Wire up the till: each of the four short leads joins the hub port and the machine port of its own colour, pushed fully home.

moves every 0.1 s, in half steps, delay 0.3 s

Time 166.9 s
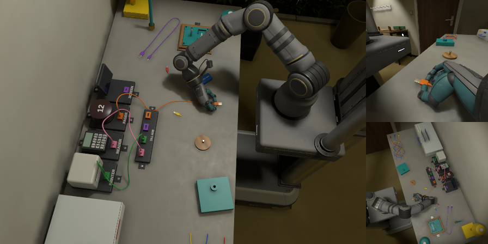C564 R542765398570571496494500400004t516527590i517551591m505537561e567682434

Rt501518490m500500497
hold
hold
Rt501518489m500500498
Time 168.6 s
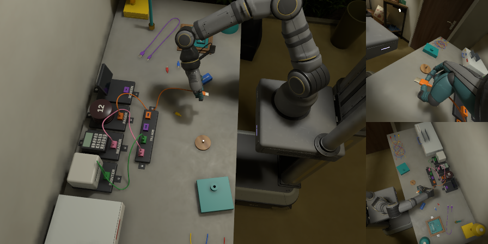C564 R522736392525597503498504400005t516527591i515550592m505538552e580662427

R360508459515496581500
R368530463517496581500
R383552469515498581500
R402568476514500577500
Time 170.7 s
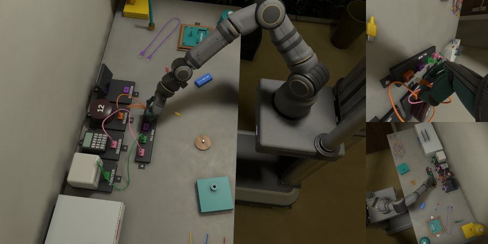C564 R474747380432571519493520402005t516527590i516550591m505538552e568668423

R500502502502498498500
hold
hold
R500500500
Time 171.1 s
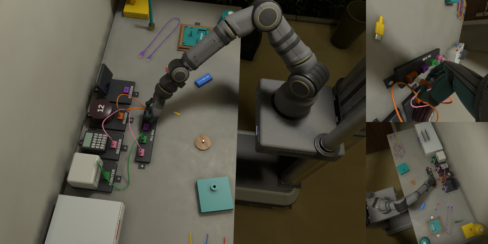C564 R474750380434572519498524403005t516527590i516550591m505538552e566670422

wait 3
R498502500496502502500
R498504500492502505500
R498506502492502505500
hold
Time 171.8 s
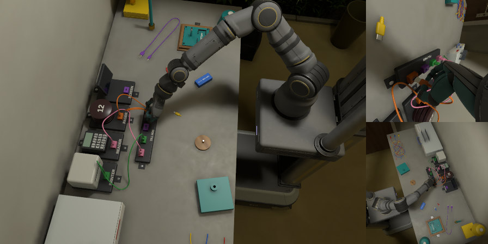C564 R474750380434573519499525403005t516527590i516550591m505538552e566670422

R498502502
R498502500
R496502500500500502500
R498500500500500506500
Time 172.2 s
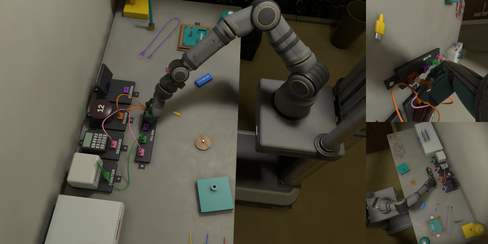C564 R474751380433572517498522402005t516527590i516550591m505538552e566671424

R502500498499500514500
R506500498500498520500
R506500498498498520500
R506502498495498518500
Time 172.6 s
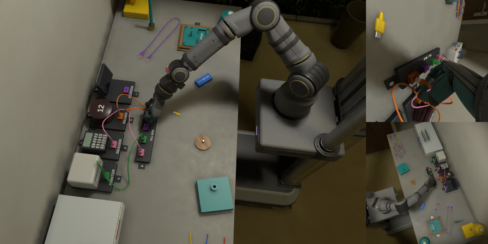C564 R473751380432572517498521402005t516527590i516550591m505538552e566672425

R504502502485500515500
R504504504475500516500
R505504510463500519500m500499501
R507502511462500521500
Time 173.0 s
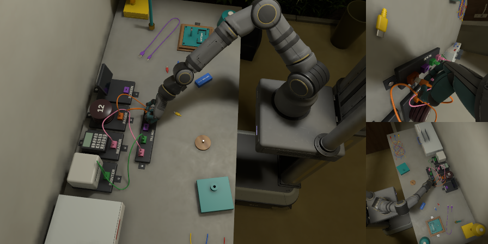C564 R474751380425564516496520402005t516527590i516550591m505538552e568673428

R505500512469502517500t502511495i502489493
R501498508481502512500t502513494i502487492
R498500504t502515493i502486491
Rt502516492i501484489
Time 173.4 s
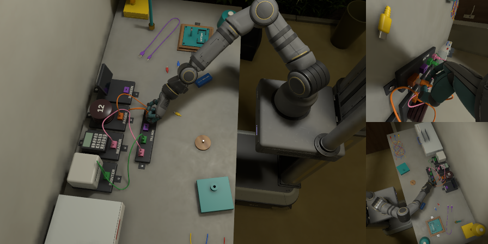C564 R475752380420559507495505400005t514526590i516550591m505538553e571685440

Rt502512494i501488492m500501499
Rt501508497i501492496
Rt501510496i501490495
Rt502512495i501488493
